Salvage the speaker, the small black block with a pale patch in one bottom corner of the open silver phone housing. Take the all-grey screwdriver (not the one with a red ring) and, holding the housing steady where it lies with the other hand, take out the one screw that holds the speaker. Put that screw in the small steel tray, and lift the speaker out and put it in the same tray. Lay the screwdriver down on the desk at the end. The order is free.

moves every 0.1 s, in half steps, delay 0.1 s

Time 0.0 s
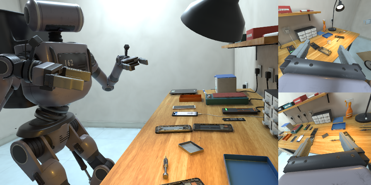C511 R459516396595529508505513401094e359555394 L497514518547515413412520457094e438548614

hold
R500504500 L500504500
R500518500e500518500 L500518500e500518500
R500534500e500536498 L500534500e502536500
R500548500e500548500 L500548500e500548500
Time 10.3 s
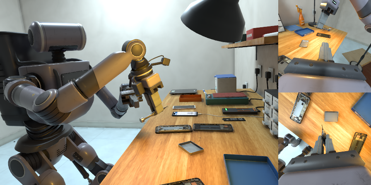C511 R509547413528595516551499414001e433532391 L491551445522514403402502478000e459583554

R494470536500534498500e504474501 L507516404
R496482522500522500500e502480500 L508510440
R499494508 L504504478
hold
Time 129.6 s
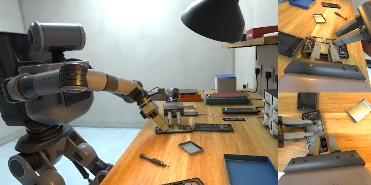C511 R521581453555583487487493401030e446514409 L530583460488547412401501514028e480560552

hold
hold
hold
hold
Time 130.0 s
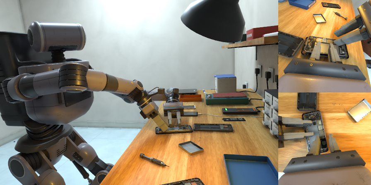C511 R521581453555583487487493401030e446514409 L530583460488547412401501514028e480560552

hold
hold
hold
hold
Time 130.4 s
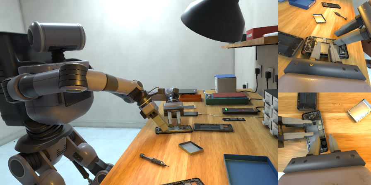C511 R521581453555583487487493401030e446514409 L530583460488547412401501514028e480560552

hold
hold
hold
hold
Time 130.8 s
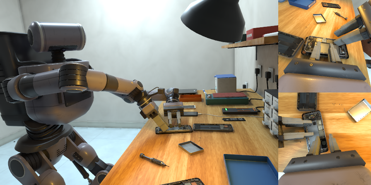C511 R521581453555583487487493401030e446514409 L530583460488547412401501514028e480560552

R502502498
R503500496
hold
R501500496
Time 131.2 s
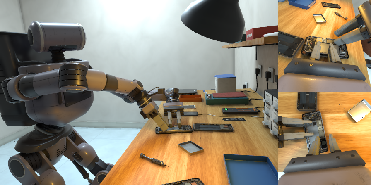C511 R521580453555583487487493401031e446514409 L530583460488547412401501514028e480560552

R501500496
R503500496
R503500496
R503500494
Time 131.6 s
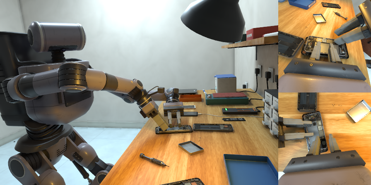C511 R521579453555583487487493401030e445514408 L530583460488547412401501514028e480560552

hold
R501502496
R501502496
hold
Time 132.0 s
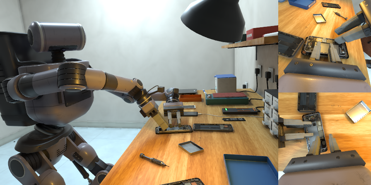C511 R521579453555583487487493401030e445513408 L530583460488547412401501514028e480560552

R503504496
hold
hold
hold
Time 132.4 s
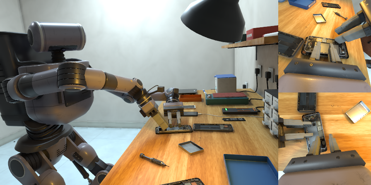C511 R520578452555583487487493401030e445513408 L530583460488547412401501514028e480560552

hold
hold
hold
hold
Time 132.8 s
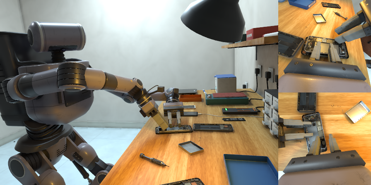C511 R520578452555583487487493401030e445513408 L530583460488547412401501514028e480560552

hold
hold
hold
hold
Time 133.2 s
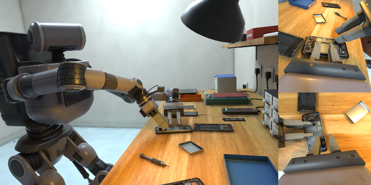C511 R520578452555583487487493401030e445513408 L530583460488547412401501514028e480560552

hold
hold
hold
hold
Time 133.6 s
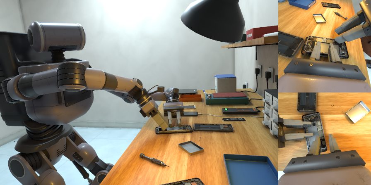C511 R520579452555583487487493401030e445513408 L530583460488547412401501514028e480560552

hold
hold
hold
hold
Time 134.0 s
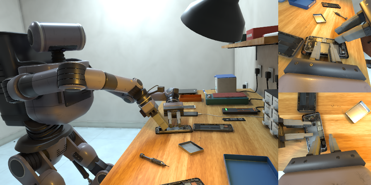C511 R520579452555583487487493401030e445513408 L530583460488547412401501514028e480560552

hold
hold
hold
hold
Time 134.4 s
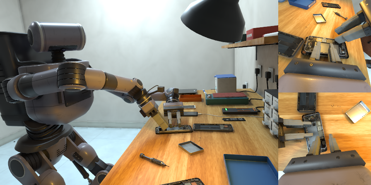C511 R520579452555583487487493401030e445513408 L530583460488547412401501514028e480560552

hold
hold
hold
hold
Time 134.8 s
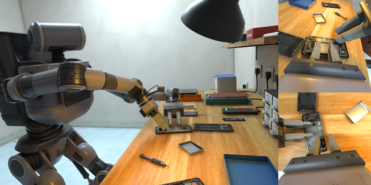C511 R520579452555583487487493401030e445513408 L530583460488547412401501514028e480560552

hold
hold
hold
hold
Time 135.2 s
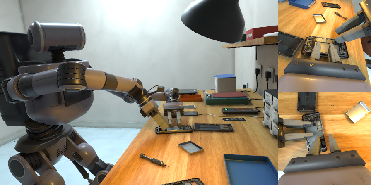C511 R520579452555583487487493401030e445513408 L530583460488547412401501514028e480560552

hold
hold
hold
hold
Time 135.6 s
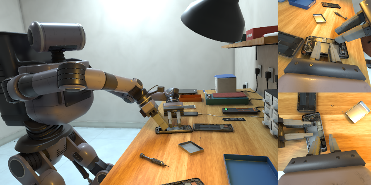C511 R520579452555583487487493401030e445513408 L530583460488547412401501514028e480560552

hold
hold
hold
hold
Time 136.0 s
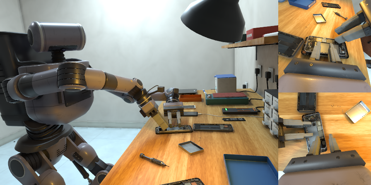C511 R520579452555583487487493401030e445513408 L530583460488547412401501514028e480560552

hold
hold
R503502496
hold
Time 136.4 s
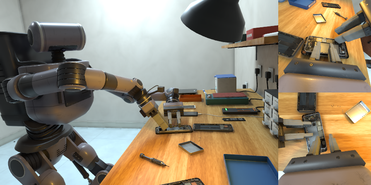C511 R520579452555583487487493401030e445513408 L530583460488547412401501514028e480560552

R503502496
R503502496
R503502494
R503502494
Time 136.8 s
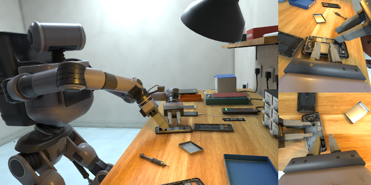C511 R521578452555583487487493401030e445513407 L530583460488547412401501514028e480560552

R503502494
hold
R501502496
R501502496
